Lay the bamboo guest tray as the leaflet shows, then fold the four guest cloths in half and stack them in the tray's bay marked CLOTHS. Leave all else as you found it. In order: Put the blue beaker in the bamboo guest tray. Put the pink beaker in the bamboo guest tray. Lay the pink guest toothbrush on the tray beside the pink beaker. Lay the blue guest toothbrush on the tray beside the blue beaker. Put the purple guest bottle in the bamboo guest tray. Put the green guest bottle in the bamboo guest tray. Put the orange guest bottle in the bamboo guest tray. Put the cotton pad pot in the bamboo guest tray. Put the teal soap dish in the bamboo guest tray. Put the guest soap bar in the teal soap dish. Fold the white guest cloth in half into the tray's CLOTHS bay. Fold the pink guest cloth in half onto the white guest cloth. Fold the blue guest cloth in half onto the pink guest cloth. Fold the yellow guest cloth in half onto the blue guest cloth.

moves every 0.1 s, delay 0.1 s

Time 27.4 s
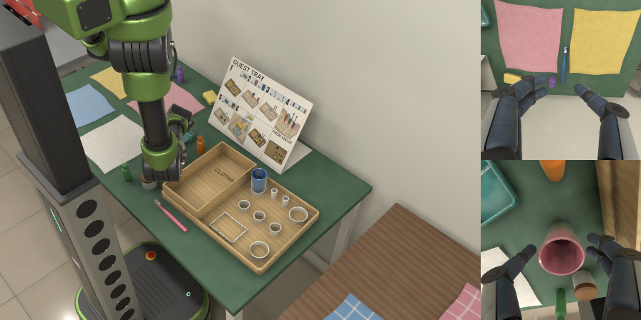C546 R437811563500600500553500415075t500454645i512547647m488546647e445727466 L405757683500600500435500576040t500529646i512472646m488472646e386713589

Rt500505500i500496500m500495500
Rt500505500i500495500m500495500
Rt500505500i500495500m500495500
Rt500505500i500495500m500495500
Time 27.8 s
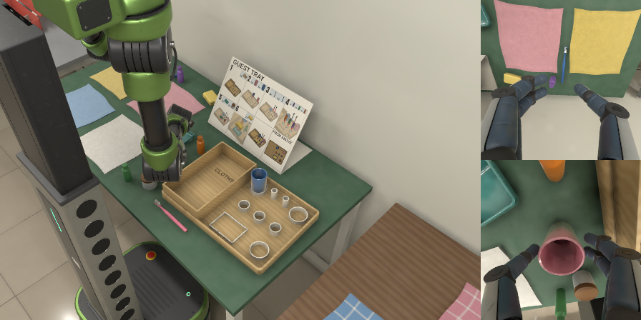C546 R437811563500600500553500415064t500460645i512541647m488540647e445727466 L405757683500600500435500576040t500529646i512472646m488472646e386713589

Rt500505500i500495500m500495500
Rt500505500i500495500m500495500
Rt500505500i500495500m500495500
Rt500501500i500495500m500495500
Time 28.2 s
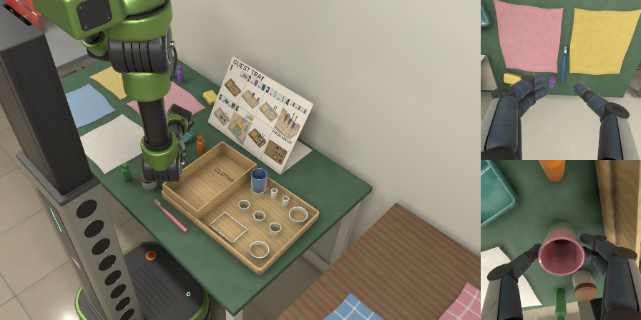C546 R437811563500600500553500415053t500465646i512536647m488535647e445727466 L405757683500600500435500576040t500529646i512472646m488472646e386713589

Rt500499500i500495500m500499500
Ri500495500
Rt500504499i500498499m500497499
Rt500510499i500495499m500493499
Rt500515497i500492498m500490498
Ri500490498m500489498
Rt500514497i500489498m500488498
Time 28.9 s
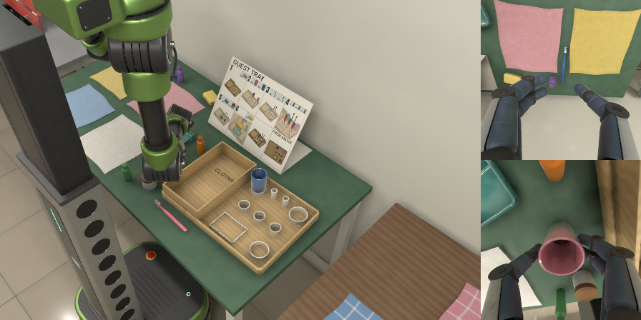C546 R437811563500600500553500415049t500467645i512533647m488533647e445727466 L405757683500600500435500576040t500529646i512472646m488472646e386713589

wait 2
R500496499
R500492499
R500485499
R500478499
R500470499
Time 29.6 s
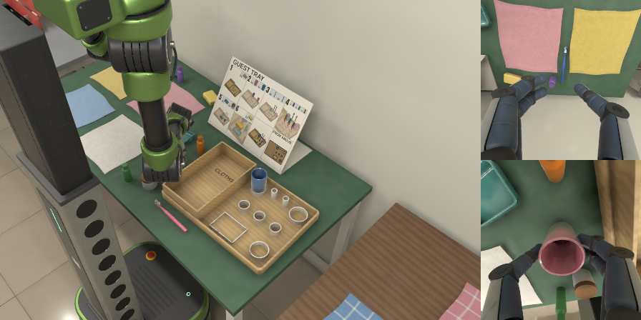C546 R437810563500600500553500415049t500467645i512533647m488533647e445727465 L405757683500600500435500576040t500529646i512472646m488472646e386713589

R500463499
R501459498
R502458496500501500500
R507462492500503500500
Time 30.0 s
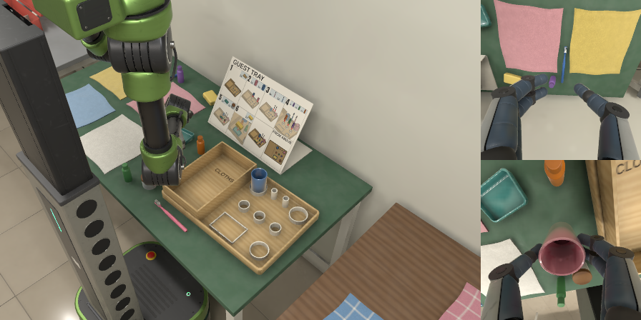C546 R437797563500600500553500415049t500467645i512533647m488533647e445727462 L405757683500600500435500576040t500529646i512472646m488472646e386713589

R512467487500505500500
R520476480500507500500
R527482473500509500500
R534490466500512500500
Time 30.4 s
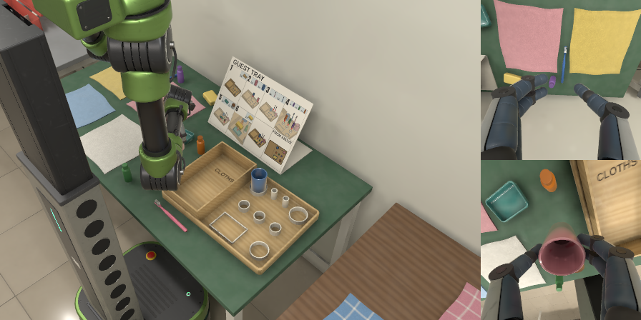C546 R441787559500600500548500412049t500467645i512533647m488533647e444727455 L405757683500600500435500576040t500529646i512472646m488472646e386713589

R539494462500514500500
R542497459500515500500
R543498458500516499500
R543499458500516499500
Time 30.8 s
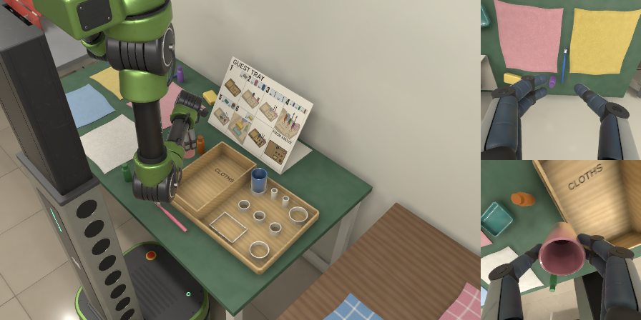C546 R454785547499600501534501406049t500467645i512533647m488533647e440725444 L405757683500600500435500576040t500529646i512472646m488472646e386713590

R544499458500516499500
R544499458500515499500
R544499458499515499500
R543499458499516499500
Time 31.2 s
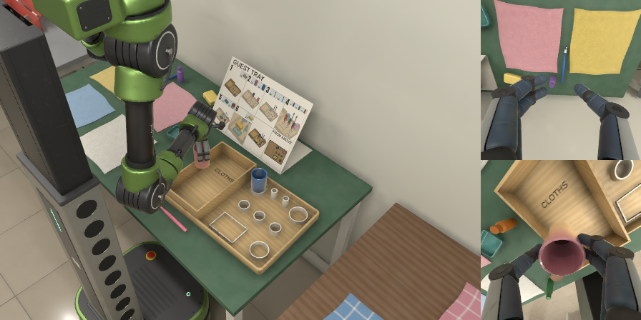C546 R468785533499600501516501401049t500467645i512533647m488533647e431722438 L405757683500600500435500576040t500529646i512472646m488472646e386713590

R543498458499516499500
R543498458500516499500
R544499458500516499500
R544499458499515499500
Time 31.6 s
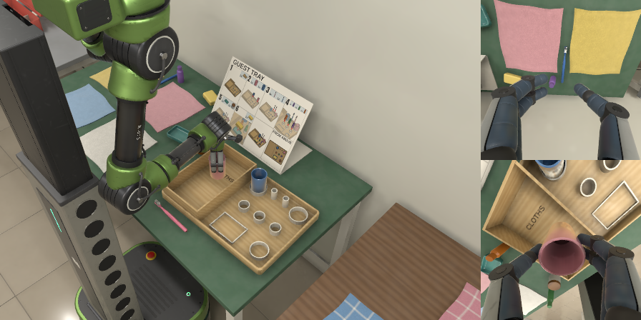C546 R482785520499600501499501400049t500467645i512533647m488533647e421721441 L405757683500600500435500576040t500529646i512472646m488472646e386713590

R544499458499515499500
R545499460499515499500
R547500463499515500500
R550502468499515500500
